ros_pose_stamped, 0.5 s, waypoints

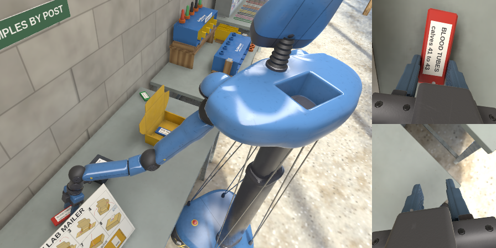R 488 -229 151, 42 0 -91, 0 -100 0, 40. L 251 821 42, -10 37 -93, 97 26 0, 44. Base. Camera -456 745 1207, 57 -43 -70, -53 -85 9
right_pose: {position: {x: 0.4881, y: -0.2293, z: 0.1509}, orientation: {x: -0.976, y: 0.001, z: -0.216, w: 0.000}}
right_gripper: {position: 0.0397}
left_pose: {position: {x: 0.2512, y: 0.8214, z: 0.0422}, orientation: {x: -0.598, y: -0.778, z: -0.118, w: 0.152}}
left_gripper: {position: 0.0444}
base: {forward: 0.0000, left: 0.0000, turn_left: 0.000}

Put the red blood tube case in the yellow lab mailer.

right_pose: {position: {x: 0.4882, y: -0.2299, z: 0.1507}, orientation: {x: -0.976, y: 0.001, z: -0.216, w: 0.001}}
left_pose: {position: {x: 0.2916, y: 0.7522, z: 0.1201}, orientation: {x: -0.618, y: -0.747, z: -0.175, w: 0.169}}
left_gripper: {position: 0.0406}
base: {forward: 0.0002, left: -0.0001, turn_left: 0.000}
